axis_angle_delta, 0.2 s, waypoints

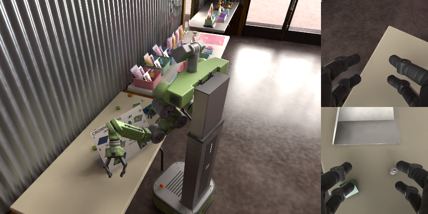R 326 4 80, 6 60 -80, 100 -8 1, 68, tips 18 -42 147, 18 42 147, -18 42 147, -18 -42 147. L 73 606 227, -45 46 -77, 71 71 0, 43, tips 18 30 146, 18 -30 147, -18 -30 147, -18 30 147. Base. Camera -607 1069 1279, 50 -62 -60, -77 -64 1

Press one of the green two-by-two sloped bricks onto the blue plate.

right position: -2.2 0.2 0.0; rotation: 0.01 0.06 1.00 8.0; gripper: 6.8; thumb: 0.0 0.0 -0.1; index: 0.0 0.0 0.0; middle: 0.0 0.0 0.0; ring: 0.0 0.0 0.0
left position: 0.0 0.0 0.0; rotation: -0.23 -0.97 0.01 0.1; gripper: 4.3; thumb: 0.0 0.0 0.0; index: 0.0 0.0 -0.1; middle: 0.0 0.0 -0.1; ring: 0.0 0.0 -0.1
base: 0.0 0.0 0.0
